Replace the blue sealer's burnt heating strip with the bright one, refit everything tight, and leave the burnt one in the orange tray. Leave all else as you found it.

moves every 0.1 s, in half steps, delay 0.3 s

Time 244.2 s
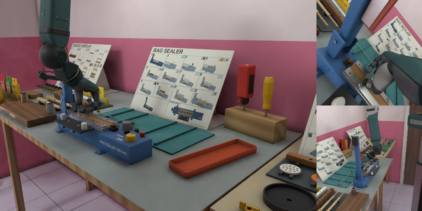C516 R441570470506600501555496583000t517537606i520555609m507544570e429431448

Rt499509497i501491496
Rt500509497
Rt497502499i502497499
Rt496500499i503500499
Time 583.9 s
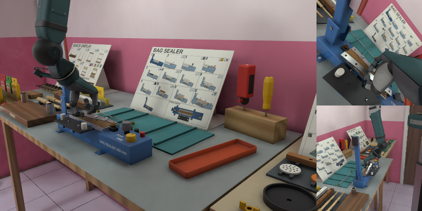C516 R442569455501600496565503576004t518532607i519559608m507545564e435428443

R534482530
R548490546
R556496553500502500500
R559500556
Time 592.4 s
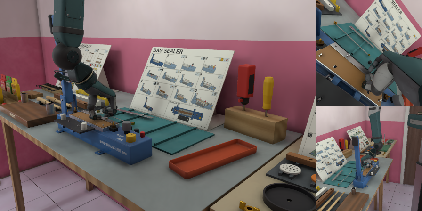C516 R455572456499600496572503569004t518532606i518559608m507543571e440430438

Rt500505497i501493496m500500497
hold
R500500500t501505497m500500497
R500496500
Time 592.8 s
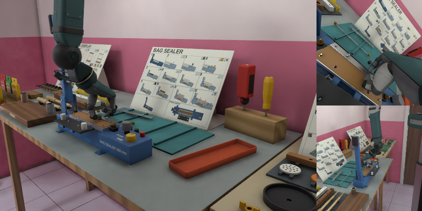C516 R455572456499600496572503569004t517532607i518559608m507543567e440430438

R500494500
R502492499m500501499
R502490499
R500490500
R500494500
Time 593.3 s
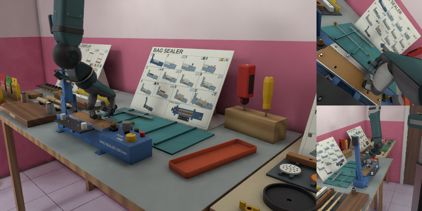C516 R455571456499600496572503569004t518532607i518559608m507543564e440429438

hold
hold
hold
hold
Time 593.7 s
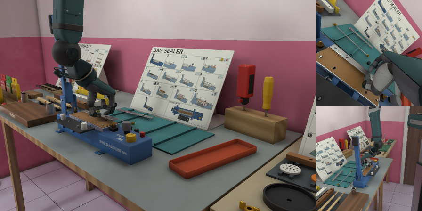C516 R455569456499600496572503569004t518532607i518559608m507544563e440428438

hold
hold
R498500496503504501500
R496500495504506503500
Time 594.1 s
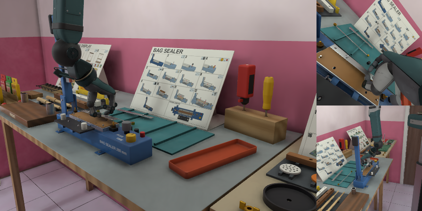C516 R455569456499600496572503569004t518532607i518559608m507544563e440428438

Rt500504497i501494497m500501499
hold
hold
Ri501495498
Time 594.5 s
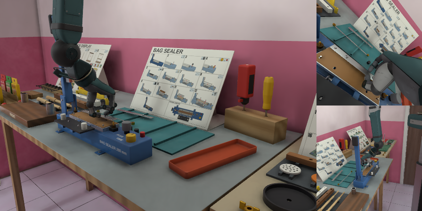C516 R455570456498600497573503568004t518532607i518559608m507544563e440428438

R501502497
R501504497
R500506500t500503498
hold
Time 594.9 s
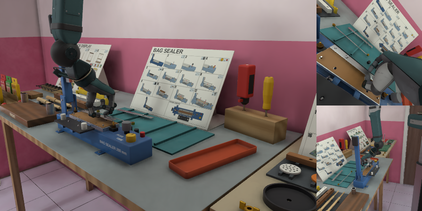C516 R455570456498600498574503567005t518532607i518559608m507545562e440428438

hold
hold
Ri501496498
Rt500501499i500498499
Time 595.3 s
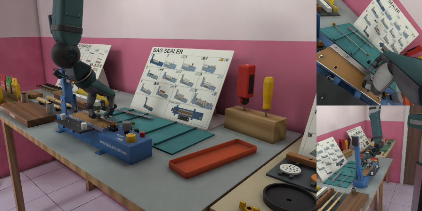C516 R455570455498600498574503567004t518533607i518559608m507545562e440429438

Rt500499500i500501500
Rt500497501i500503500
Rt500495501i500505500
Rt500496500i499507500m500499504
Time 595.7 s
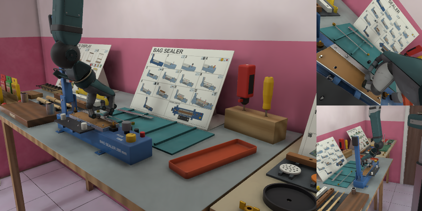C516 R455570456498600498574503567005t518532607i518559608m507545562e440429438

Rm500498507
Ri499502499m500499508
Rm499499507
Rm499500505
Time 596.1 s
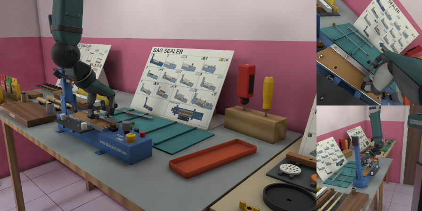C516 R455570456498600498574503567012t518528607i518565608m507545564e440429438

hold
Rm500500502
hold
hold
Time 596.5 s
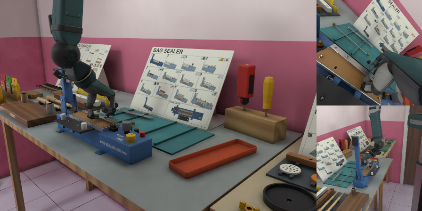C516 R455570456498600498574503567012t518528607i517566607m506543573e440429438

R494496505
R485492516503498501500
R476492524504498503500
R471496532504498505500
R467498533504498505500
R466498536504496505500
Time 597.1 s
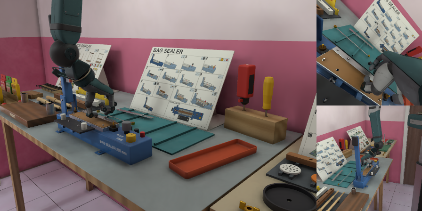C516 R452569458497600499573503568012t518528607i517566607m506543574e438428440

R469498532504496505500
R473500528
R483504517
R493510508501500502500
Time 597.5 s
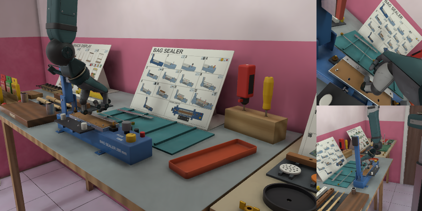C516 R446569464494600502572503570012t518528607i517566607m506543574e435428443

R496512502
R498510501
hold
hold
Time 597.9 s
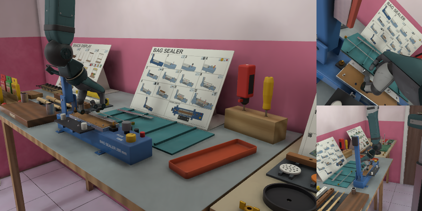C516 R444570467493600503571503570012t518528607i517566607m506543574e432429446

hold
Rt500505499i501495500
hold
Rt500505500
Ri500495500
Rt499497500i500495500
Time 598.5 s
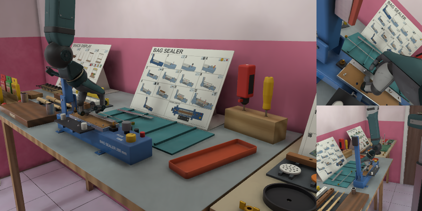C516 R443571467493600503571503570011t518528607i517565608m506543574e432430446

Ri500495500
Rt500499499i500500499
Rt500503499i500499499m500501499
Rt501505499i501498498m500500497
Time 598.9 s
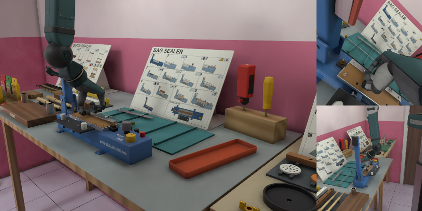C516 R443571467493600503571503570004t518532607i518559608m506543574e432430446

Ri501497499
Rt501504498i501495498m500500497
Rt500504498m500500497
Rm500500497
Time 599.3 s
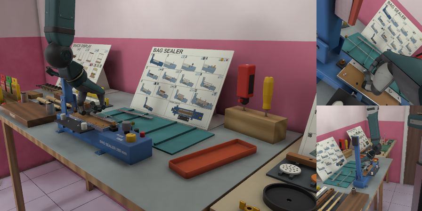C516 R443571467493600503571503570004t518532606i519559608m506543572e432430446

Rm500500497
hold
Rm500500497
R500500500
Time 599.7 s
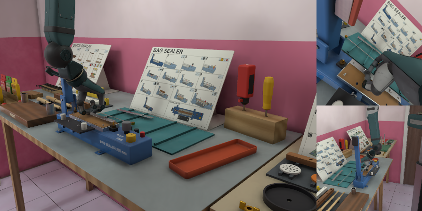C516 R443571467493600503571503570004t518532607i519559608m506543569e432430446

R500496500m500500497
R500494500
R501492502
R501492502m500501499
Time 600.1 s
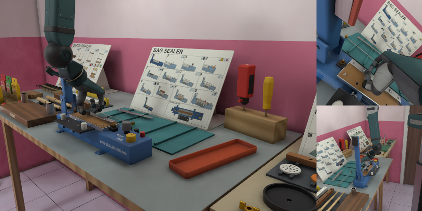C516 R443571467493600503571503570004t518533607i519559608m506543565e432430446

R500494500
hold
hold
R498500501
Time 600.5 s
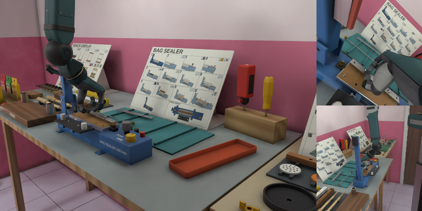C516 R444569468493600503571503570004t518533607i518559608m506544564e432428446

R497500504
R495500504
R495500504500500500500
R495500504499496498500
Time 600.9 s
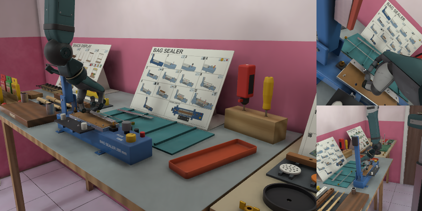C516 R443569468493600503571503570004t518533607i518559608m506544563e432428446

R499498503498492496500
hold
hold
R500500500
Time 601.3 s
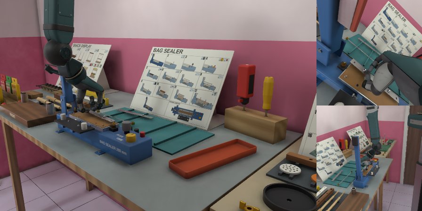C516 R443569468493600503570503572004t518533607i518559608m506544563e431428447

hold
hold
hold
hold
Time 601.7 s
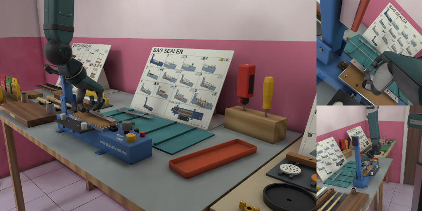C516 R443569468494600502569503573004t518533607i518559608m506544563e431428447

hold
R500500500
R500502500
hold
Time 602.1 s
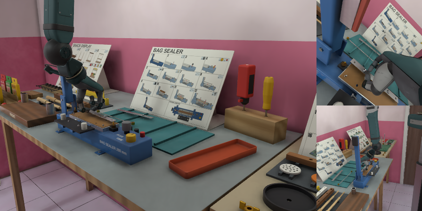C516 R443569469494600502569503573004t518533607i518559608m506544563e431428447

R500502500
R500502500
hold
hold
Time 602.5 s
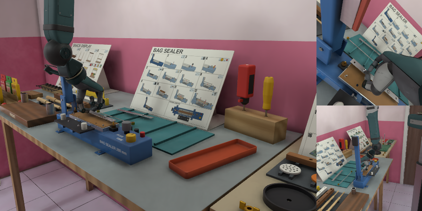C516 R443570469494600502569503573004t518533607i518559608m506544563e431428447

hold
Rt500503498i501496498
Rt500501499i500498499
Rt500499500i500501500
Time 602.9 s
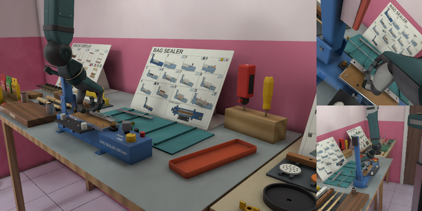C516 R443570469494600502569503573004t518533607i518559608m506544563e431429447

Rt500497500i500503500
Rt500494500i500505500
Rt500496500i499506500m500499504
Rm500500506
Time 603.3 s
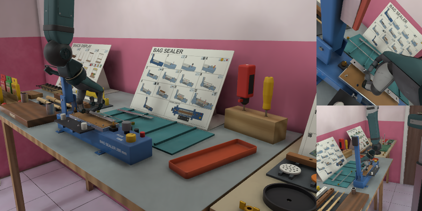C516 R443570469494600502569503573005t518532607i519560608m506544563e431429447

Rm500500506
Rm500500506
Rm500500505
hold
